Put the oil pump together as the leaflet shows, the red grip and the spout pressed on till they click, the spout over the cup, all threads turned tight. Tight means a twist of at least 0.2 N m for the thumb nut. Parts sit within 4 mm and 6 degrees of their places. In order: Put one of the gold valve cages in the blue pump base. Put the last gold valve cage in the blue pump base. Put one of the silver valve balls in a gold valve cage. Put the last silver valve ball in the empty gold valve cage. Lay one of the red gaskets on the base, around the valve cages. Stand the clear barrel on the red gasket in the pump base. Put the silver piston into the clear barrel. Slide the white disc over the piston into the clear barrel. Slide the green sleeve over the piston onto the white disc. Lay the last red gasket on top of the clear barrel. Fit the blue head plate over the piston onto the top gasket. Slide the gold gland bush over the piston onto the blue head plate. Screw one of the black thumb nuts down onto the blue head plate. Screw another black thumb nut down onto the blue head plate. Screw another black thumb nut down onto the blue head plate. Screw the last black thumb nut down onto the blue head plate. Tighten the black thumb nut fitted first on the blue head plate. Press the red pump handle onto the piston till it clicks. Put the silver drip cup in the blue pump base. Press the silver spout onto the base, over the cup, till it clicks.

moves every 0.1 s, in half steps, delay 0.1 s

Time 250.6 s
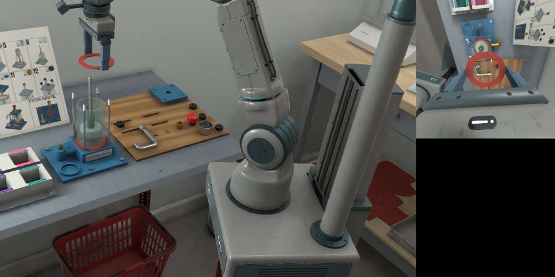C533 R441653564500600501442500581091e516574522

R493586485
R497592494
R500572500
R500548500
R500522500
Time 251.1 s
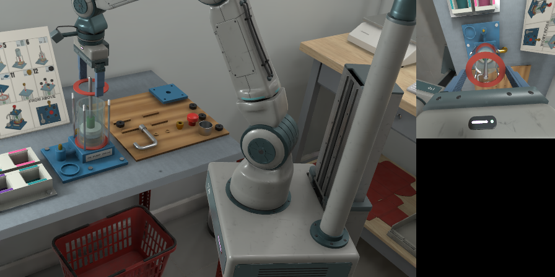C533 R440669559501600500442500581091e512577522

hold
hold
hold
hold
R500508500501500499500
R500518500
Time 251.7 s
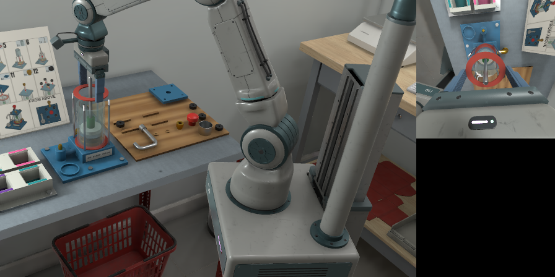C533 R440674559500600500442500581091e511577523

R500530500
R500532500
R500530500
R500524500
R500516500
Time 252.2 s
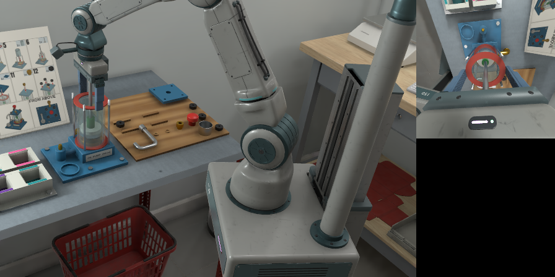C533 R439681559501600501441500581091e508579524

hold
hold
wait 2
R500500500500500500510
hold
hold
